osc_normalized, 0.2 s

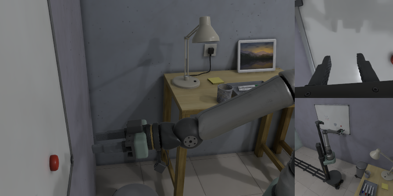R 428 528 390, 74 66 -13, -66 75 8, 46. Base. Camera -45 881 824, 59 -66 -47, -75 -67 1

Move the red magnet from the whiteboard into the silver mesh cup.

[-0.191, 0.230, 0.105, 0.028, -0.087, 0.098, 0.17, 0.000, 0.000, 0.000]
